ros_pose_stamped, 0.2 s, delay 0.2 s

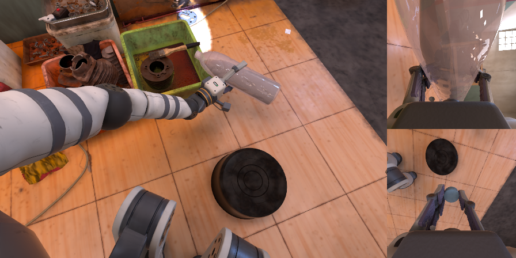R 381 -223 505, 0 -1 -100, 85 -53 1, 31. L 677 57 207, 91 -42 -4, -1 -10 100, 75. Camera 233 24 730, 33 15 -93, 42 -91 0
right_pose: {position: {x: 0.3806, y: -0.2231, z: 0.5052}, orientation: {x: 0.875, y: 0.484, z: 0.000, w: 0.003}}
right_gripper: {position: 0.0306}
left_pose: {position: {x: 0.6768, y: 0.0570, z: 0.2069}, orientation: {x: 0.623, y: 0.360, z: 0.400, w: 0.567}}
left_gripper: {position: 0.0750}

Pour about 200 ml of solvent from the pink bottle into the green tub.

right_pose: {position: {x: 0.3803, y: -0.2231, z: 0.5054}, orientation: {x: 0.875, y: 0.484, z: 0.000, w: 0.003}}
right_gripper: {position: 0.0003}
left_pose: {position: {x: 0.6768, y: 0.0570, z: 0.2083}, orientation: {x: 0.621, y: 0.362, z: 0.398, w: 0.570}}
left_gripper: {position: 0.0697}
